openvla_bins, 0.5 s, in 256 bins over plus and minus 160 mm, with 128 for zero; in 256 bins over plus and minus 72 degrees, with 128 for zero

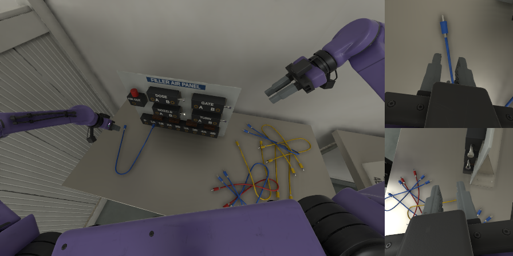R 271 -110 439, -64 50 58, -11 -81 58, 25. L -431 0 718, 9 25 97, 97 20 -14, 25. Base. Head -7 55. Camera 679, 0 -58 -82

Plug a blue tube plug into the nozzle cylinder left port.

128 128 128 128 128 128 68 132 123 174 139 116 109 68 128 128 128 128 128
